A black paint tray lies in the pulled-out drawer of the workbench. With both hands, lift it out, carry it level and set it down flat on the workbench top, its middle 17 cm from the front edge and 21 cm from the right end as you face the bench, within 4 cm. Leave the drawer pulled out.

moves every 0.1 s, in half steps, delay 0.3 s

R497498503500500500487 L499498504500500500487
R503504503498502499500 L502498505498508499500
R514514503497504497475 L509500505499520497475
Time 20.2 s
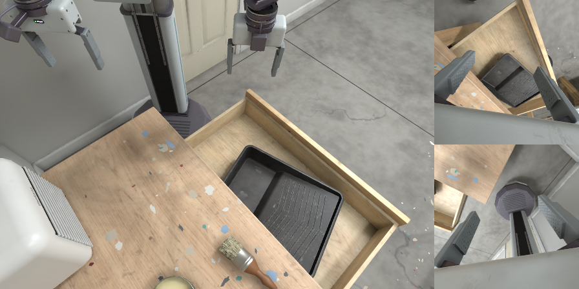C559 R418599361500600500400500506104e377496406 L521616374500600500600500493104e547523425

R525526502496508494500 L514502507498532495500
R529530502494510494476 L519504507498538493477
R532534501492512493500 L521504507496540492500e500496511
R535536502492512493481 L522502510496542492482e495486513
R537538503493512491500 L522500510496542492500e495486513
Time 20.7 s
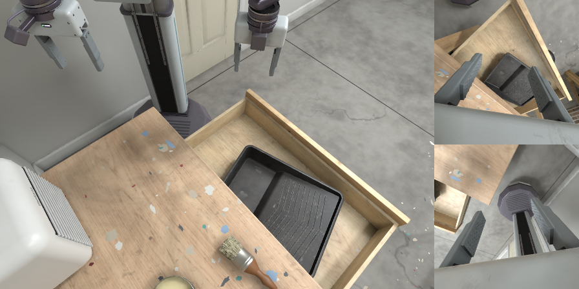C559 R421602361502600498401502510076e378497405 L524616375502600499598498479075e548524426

R537536503491512490479 L521500512498542493478
R537538503491512490500 L520504509499540491500
R538538501493512491481e510534465 L520504509499542491481
R538538501493512491500e509538463 L521504507499542491500
R536538500493514491500 L521502507501542492500
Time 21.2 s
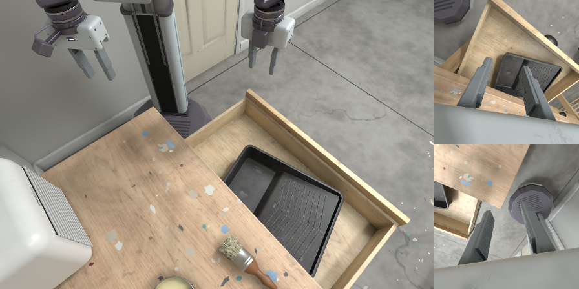C559 R430611361508599491402510519041e381502400 L529617376507600495584492447042e548522430

R536538500493514491500 L522502510499540491500
R537538503493512489500e514542467 L522502510497540490500
R537538503493512489500e511546464 L520502509495540490500
R537538503493512489500 L521502507496540488500
R537538498493512489500e524542475 L519502505496540488500
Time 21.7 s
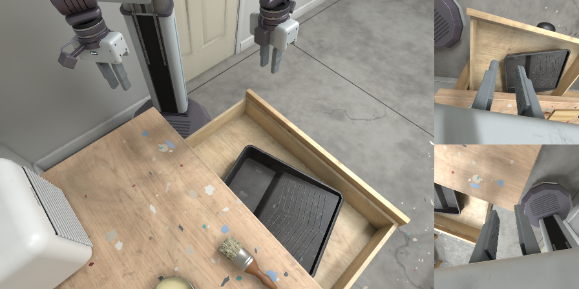C559 R439621360513598484406518529027e384509393 L535619378512599492561486422027e550524434

R538538501493512489500e519550471 L522504504496542488500e503500520
R538538501493512489500e519552471 L522504504498540489500e498492518
R538536501493512489500e521554471 L522504504498540487500
R536538500493512489500e518556473 L523506502497540486500
R536538500493512489500e515566469 L524508498497540484500
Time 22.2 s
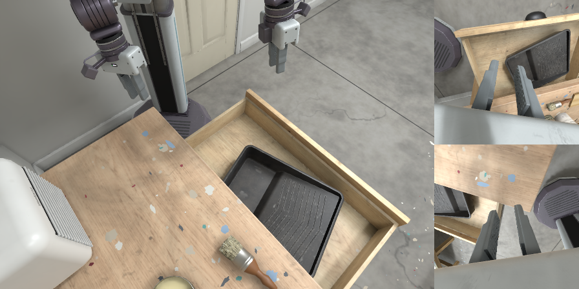C559 R449630360520595478411527537027e388519386 L540620379516597484530479407027e553527440

R538540501493512489500e515570471 L525510494497540484500
R539538499493512489500e519566477 L527512490497538484500
R536536500494512487500e519562481 L529514485495538483500
R536536500494512487500e517566483 L531516479494538481500e521542512
R536538500494510487500e515572482 L532520471492538480500
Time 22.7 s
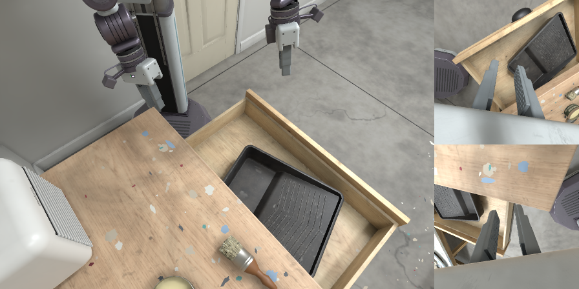C559 R458640360526592471418537544027e391533379 L546622378521595476495476403027e554528444

R537538498494510487500e514578484 L531528460490536480500
R537536498496512488500e517572489 L535536444488534481500
R535538498496512488500e515570493 L537546426481530482500
R535538498496510488500e517570495 L541552410482522485500
R537538498494510487500e512582496 L537556403489514490500
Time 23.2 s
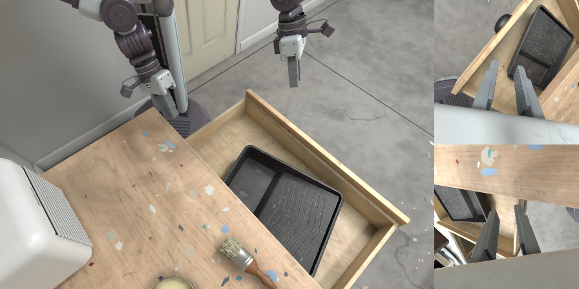C559 R467649359532588464427547550027e395549375 L554628370525589463462474411027e558537447

R535534498494510487500e508580501 L534556406500506494500
R529532496496510488500e506574502 L529556419510500497500e494708428
R527530495498508489500e505566504 L525556430517498500500e468690406
R527530497498508489500e504566506 L520558426523500500500e447636377
R527532497495508490500e507562509 L520566422526500499500e437580363
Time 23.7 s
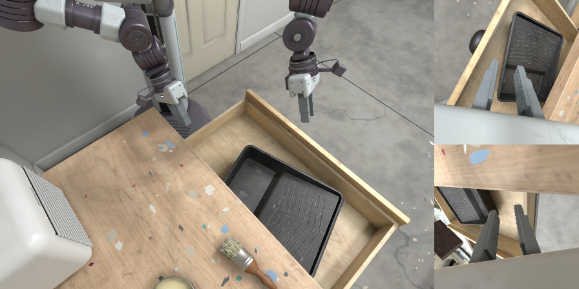C559 R476659358536583458436555554027e398567373 L564641349527584453447473420027e563562440

R525530494495508490500e507560511 L523570419527500497500e431538360
R524526494497508490500e502556511 L524572428527500497500e428512368
R517522493497506490500e499546508 L524570451523500495500e433502391
R513516494498504493500e502530507 L521562476518498496500
R508510496498502495500 L517540493
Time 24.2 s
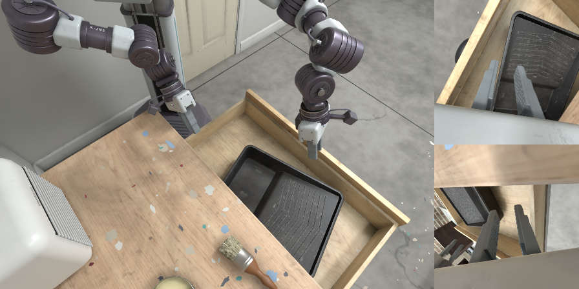C559 R483667356540579454445561557027e399582375 L570657330527592471447489416027e552591414

L506516502503498499500
L501500504
hold
hold
L497498501500500500500
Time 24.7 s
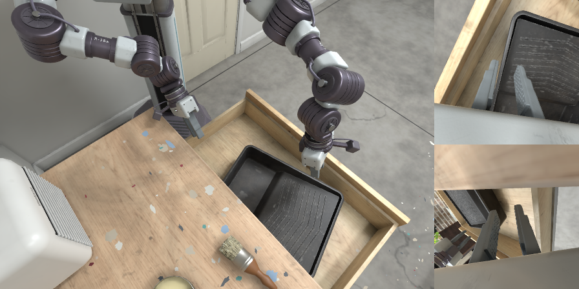C559 R486670354542577452449564557027e399588376 L574668325529594482447500415027e542592397

hold
R497496503 L497496503
hold
hold
hold
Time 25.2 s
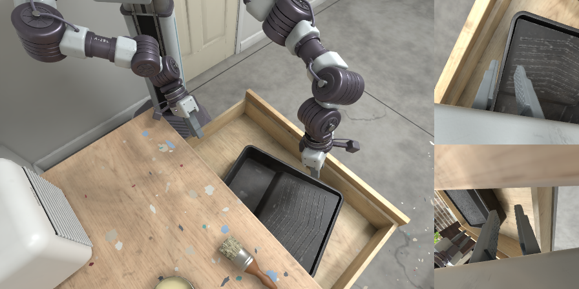C559 R486670354542577452449564557027e399588376 L574669325529594482447500415027e541592397

L505524498
L513552492500502500500
L517570489
L517566487
L517550489e434506440
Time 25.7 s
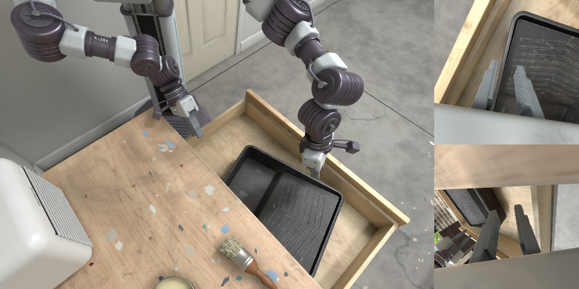C559 R486669355542577452449564557027e398588376 L575671325529594482447500415027e541592397

L512534496499500497500e438500448
L502520505e461498467
L497508508
R499498504
L495496507500500500472
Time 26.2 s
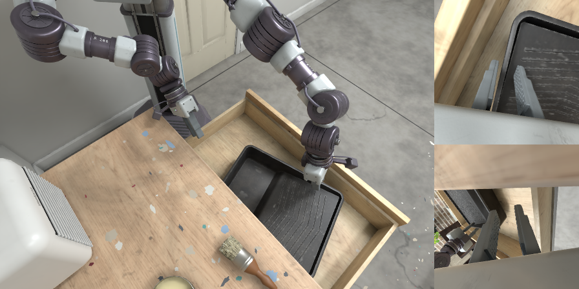C559 R486670354542577452449564557027e398588376 L579685321528594482447500415027e529594386

hold
hold
hold
hold
hold
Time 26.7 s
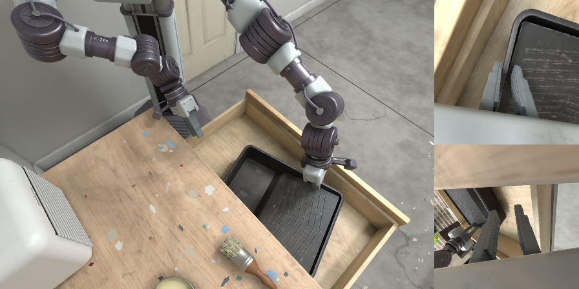C559 R486670355542577452449564557027e399588376 L579686321528594482447500415013e527594384

hold
hold
hold
L493490514499506497500e528514529
L487494531501512498500
L477500551503520499500
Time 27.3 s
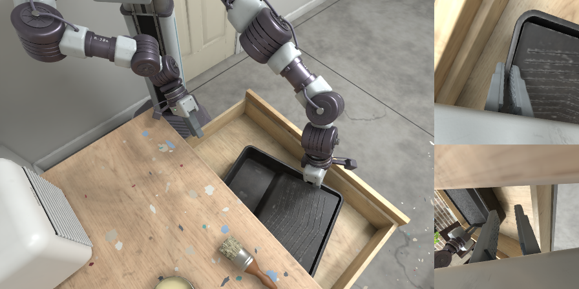C559 R486670355542577452449564557027e399588376 L579686321528594481447499415010e527594384

L471502562503528499500
L469498561503530499500
L469496557502530501500
L472498547502526501500
L478498539502522501500
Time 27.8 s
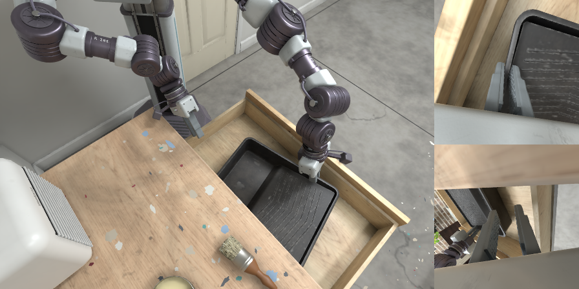C559 R486670355542577452449564557027e399588376 L577685327527594478438499421010e541599400

L485498524
L491498514503506499500
hold
hold
hold
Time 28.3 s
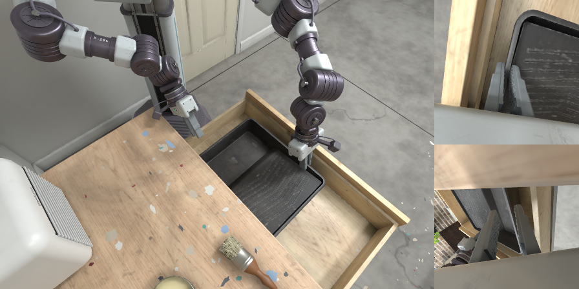C559 R485670355542577452449564557027e398588376 L572685337522594474425499434010e550598414

hold
hold
L498496506
L497494508
hold
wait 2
